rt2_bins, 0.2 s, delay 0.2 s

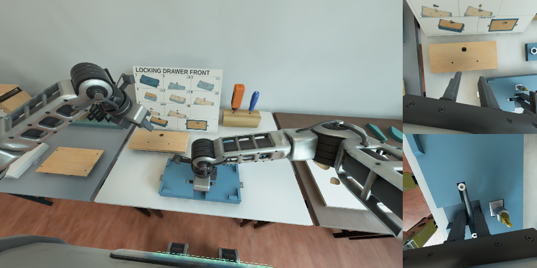R 303 21 34, 0 1 -100, 100 0 0, 18. L 425 233 196, 33 -9 -94, -29 -96 0, 34. Base. Camera 117 7 533, 65 6 -76, 9 -100 0

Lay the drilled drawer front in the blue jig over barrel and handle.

0 128 128 152 128 128 128 214 128 128 128 128 128 128 176 128 128 128
